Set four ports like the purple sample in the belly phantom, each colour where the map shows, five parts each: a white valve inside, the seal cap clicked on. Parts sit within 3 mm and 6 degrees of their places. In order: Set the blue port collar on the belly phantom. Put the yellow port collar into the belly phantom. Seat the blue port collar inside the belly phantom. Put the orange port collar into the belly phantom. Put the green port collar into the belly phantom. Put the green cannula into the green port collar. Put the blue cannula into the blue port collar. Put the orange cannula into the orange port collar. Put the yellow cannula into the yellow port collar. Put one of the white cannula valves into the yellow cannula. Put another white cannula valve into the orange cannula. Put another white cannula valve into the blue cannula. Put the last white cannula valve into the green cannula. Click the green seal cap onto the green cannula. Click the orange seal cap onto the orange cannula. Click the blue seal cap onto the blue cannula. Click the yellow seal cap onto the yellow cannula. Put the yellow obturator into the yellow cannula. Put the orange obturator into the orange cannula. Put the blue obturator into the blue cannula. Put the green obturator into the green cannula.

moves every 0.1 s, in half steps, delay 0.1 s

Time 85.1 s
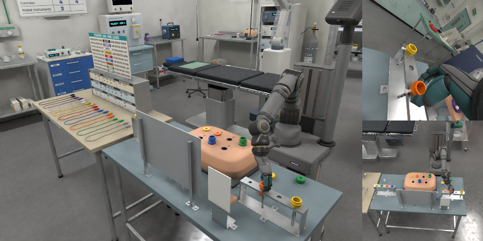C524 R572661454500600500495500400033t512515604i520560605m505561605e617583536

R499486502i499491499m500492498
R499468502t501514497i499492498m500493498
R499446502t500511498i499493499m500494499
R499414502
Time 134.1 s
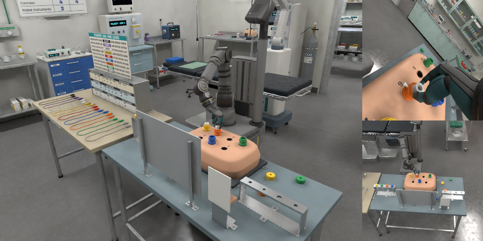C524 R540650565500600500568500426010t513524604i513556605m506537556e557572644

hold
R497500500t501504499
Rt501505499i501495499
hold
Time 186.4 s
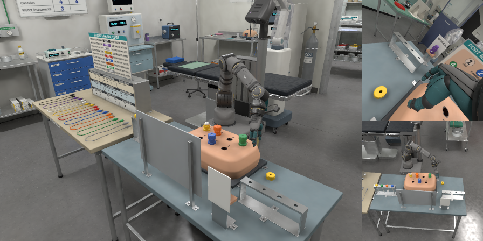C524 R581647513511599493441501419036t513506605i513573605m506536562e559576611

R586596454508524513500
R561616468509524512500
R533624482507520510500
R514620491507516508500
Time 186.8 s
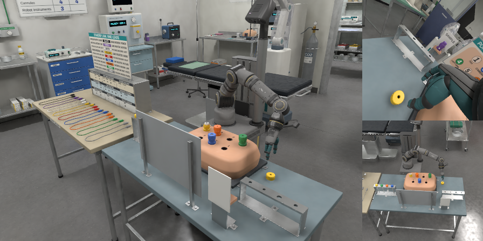C524 R594662505503600498431501428036t513506605i513573605m506536562e568589593

R505600496504510505500
R500576500
R499552502
R499536502
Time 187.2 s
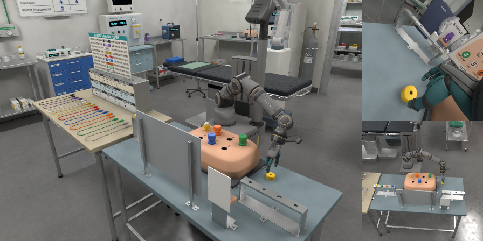C524 R595677505500600500427500432036t513506605i513573605m506536562e573598585

R499524502
hold
R497508500
hold
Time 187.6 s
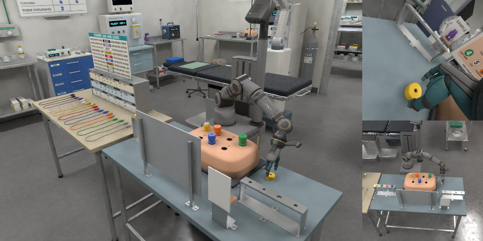C524 R595681505500600500427500432036t513506605i513573605m506536562e574600584

hold
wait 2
R497512500t500505500i500495500
R496524502
R496530502i500495500
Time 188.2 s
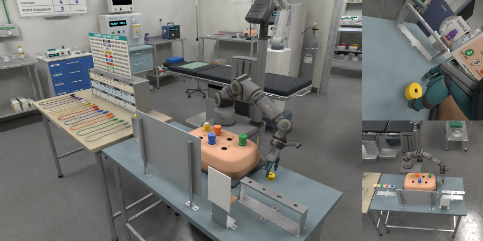C524 R595682505500600500427500432035t513506605i513572605m506536562e574600584

R498528503t500504500i500495500
Rt499504500i500495500
Ri500495500
Rt500504500i500495500
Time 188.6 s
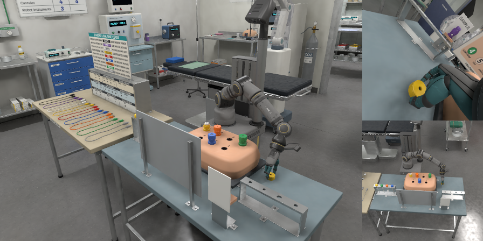C524 R595686505500600500427500432026t513512605i513565605m506536562e574602583

Rt500504500i500495500
Rt500501500i500499500
Rt501506499i501494499
R498494499t501513498i502488497m500500497
R497486500500502500500t501516497i502484496
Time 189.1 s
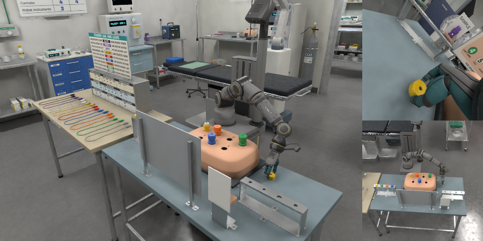C524 R595686505500600500427500432022t513514605i513561605m506536562e575602583

R497466500
R497442500500506500500t501517496i501484496m500500497
R497410500500514500500
R497380500500522500500m500500497
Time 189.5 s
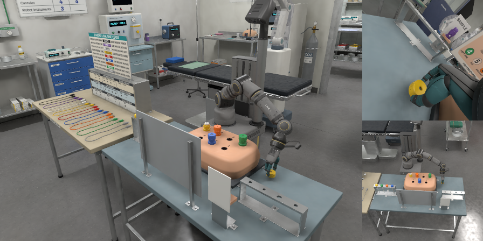C524 R595681505500600500425500433020t513515604i513561605m506537558e574600584

R496360505500532500500
R493350510500538500500t501516497i503483496m500500497
R481350523500544500500
R466356537501546498500
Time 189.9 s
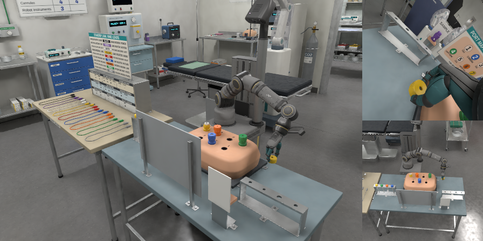C524 R594661505500600499416500446020t513515604i513561605m506537555e574596587

R445374559501548498500
R426396577503548500500m500501499e465444548
R409428594502548501500
R399456604502548501500
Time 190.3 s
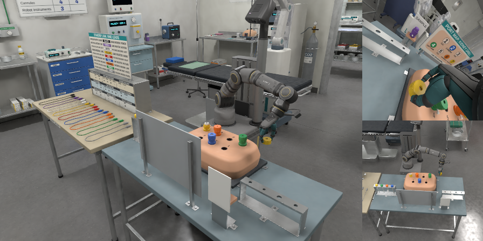C524 R587642514501600499405501469021t513515604i513560605m506537553e573590592

R394480611502548501500
R390494616502550501500
R388502616502550501500
R388504616502550501500
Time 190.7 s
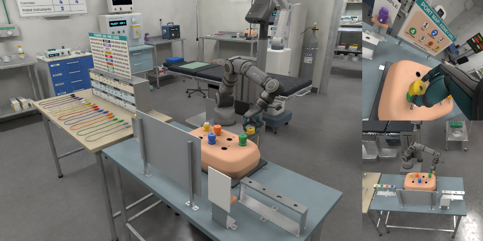C524 R572638530501600499400501493021t513515604i513560605m506538553e566580605

R388506616502550501500
R388506616503550500500
R388506616503550500500
R388506616503550500500
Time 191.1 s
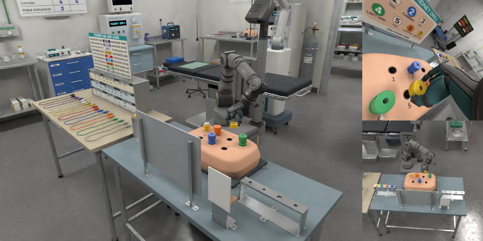C524 R556639548500600499402501519021t513515604i513560605m506538553e562574618

R389508617502548501500
R390508616502544501500
R396508612502540501500
R401510604500532500500
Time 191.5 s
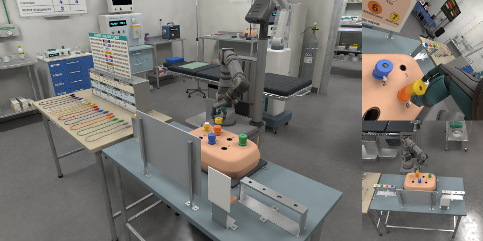C524 R539639566500600499409500542021t513515604i513560605m506538553e561571631

R421514584500524500500
R442520559
R465524534502508501500
R483524517
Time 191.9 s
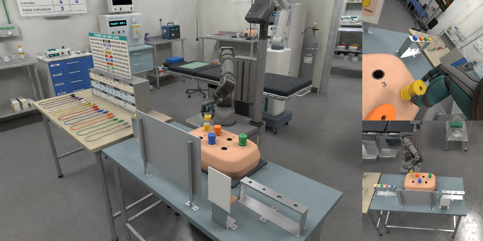C524 R528641578500600499415501553021t513515604i513560605m506538553e561571641

R492520507
R496516502
hold
hold
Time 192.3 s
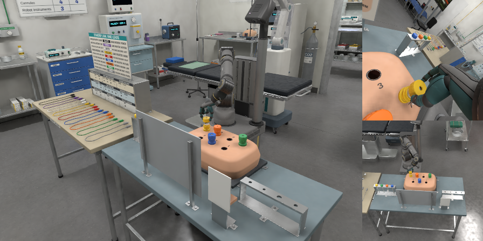C524 R527645579500600500416500554021t513515604i513560605m506538553e561571641

hold
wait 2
R500504500
R502506501
R502512501
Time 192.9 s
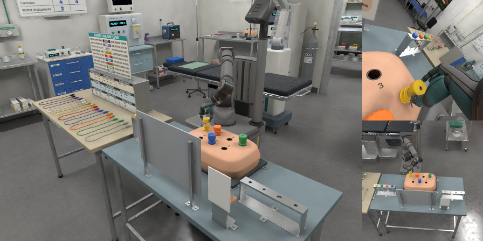C524 R527645579500600500416500554021t513515604i513560605m506538553e561571641

R500512500
R500514500
R497514500
R497514500
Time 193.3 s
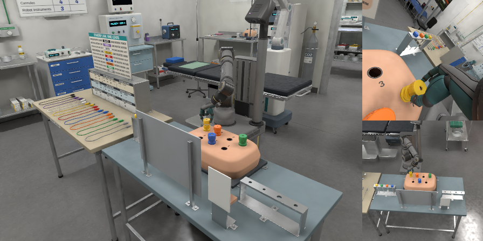C524 R527647579500600500416500554021t513515604i513560605m506538553e561571640

R497514500
R498514499
R498516499
R498516499
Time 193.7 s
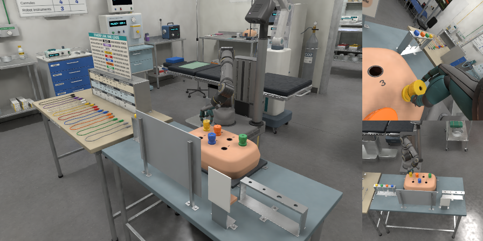C524 R527649579500600500416500554021t513515604i513560605m506538553e561571639

R499516502
R499514502
R499518502
R497518500
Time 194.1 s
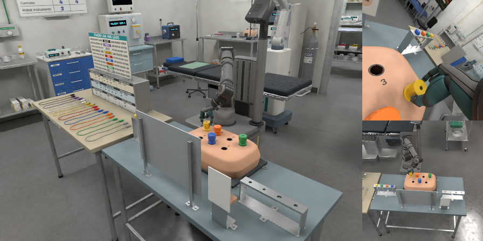C524 R527651579500600500416500554021t513515604i513560605m506538553e561571638

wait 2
Rt502517497i501484496
hold
R499510502501500498500
hold
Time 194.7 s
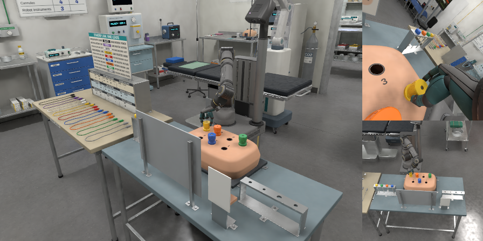C524 R527652579500600500416500554021t513515604i513560605m506538553e561571638

Rt501509499i501492499
R499508502t499500500i501500500
Rt500499500i500501500
R498504499t500499500i500501500
R498496499t500498500i500502500
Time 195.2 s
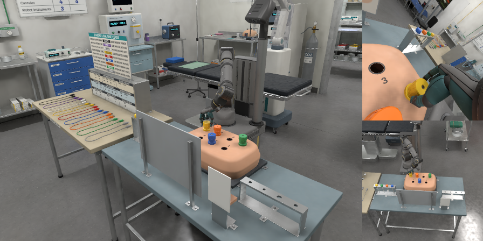C524 R527653580500600500416500554024t513513604i513562605m506538553e561571638

R498490499t500497500i500502500
R497480500t500494500i500508500m500499503
R497466500t500496500m500499506
R497456500m500499507
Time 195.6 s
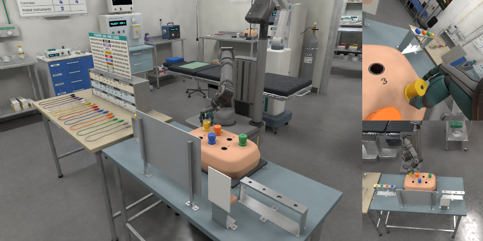C524 R527651580500600500416500554030t512509605i513567605m506537555e561571638

R499452502
R500460500m499500504
R500472500
hold
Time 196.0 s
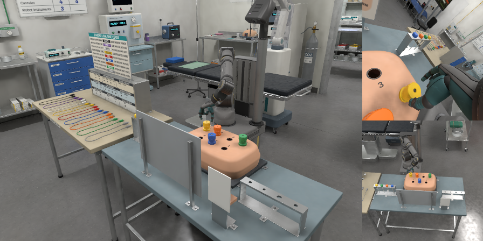C524 R527645580500600500416500554033t512508604i513570605m505536561e561571641

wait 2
R497500500
hold
Ri500501500m500500501
Rt500496501i502506501m500501510
Rt500489501i504512501m499513530
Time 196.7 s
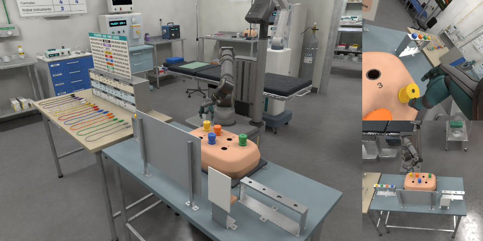C524 R527644580500600500416500554033t512508604i513571605m505536562e562572641

Rt500485499i505513500m500532539
Rt500486498i506512498m501549531
Ri504507498m501537515
Rm501524502
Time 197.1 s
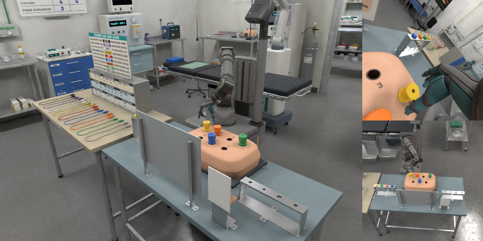C524 R527644580500600500416500554069t512494604i518586605m504565603e562572641

Rm500510499
hold
hold
hold
